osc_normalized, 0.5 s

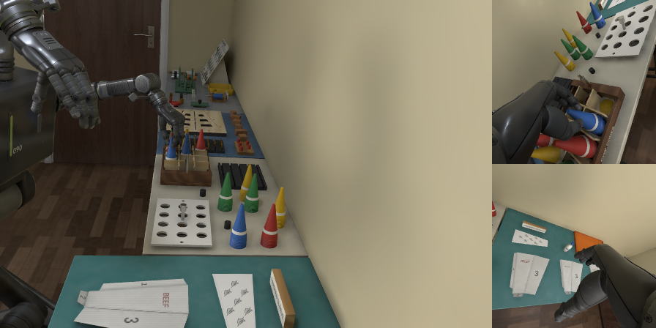R 399 -320 435, 0 0 -100, 99 -15 0, 96, tips 15 -12 123, 21 106 124, 4 106 125, -13 107 122, -28 104 102. L 350 434 120, 9 1 -100, -93 35 -8, 12, tips 15 -33 124, 24 -60 125, 6 -60 125, -10 -43 57, -22 -41 51. Base. Camera 819 -1018 680, -12 92 -38, 98 17 10

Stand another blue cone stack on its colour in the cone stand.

[0.000, 0.000, 0.000, 0.000, 0.000, 0.000, -1.00, 0.000, 0.000, 0.000, 0.000, 0.000, 0.000, 0.000, 0.000, 0.000, 0.000, 0.000, 0.000, 0.000, 0.000, 0.000, -0.005, -0.001, -0.017, 0.000, 0.000, 0.000, 0.65, -0.002, 0.062, 0.014, 0.006, -0.039, 0.007, 0.000, -0.044, 0.013, 0.000, 0.000, 0.000, 0.000, 0.000, 0.000, 0.000, 0.000, 0.000]
